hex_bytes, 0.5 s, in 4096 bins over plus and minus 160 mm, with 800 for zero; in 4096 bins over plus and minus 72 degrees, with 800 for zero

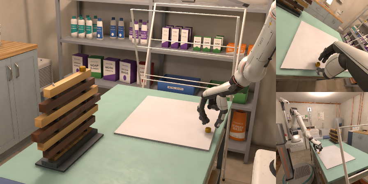R 326 603 1303, 0 100 0, -73 0 68, 32, tips 21 40 176, 34 93 178, 9 94 178, -14 57 94, -30 56 85. Base. Camera 664, 1 34 94, 100 -2 0

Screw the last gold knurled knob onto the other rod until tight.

7F88539898047FC7FFC30800800800800800800800800800800800800800800800800800800
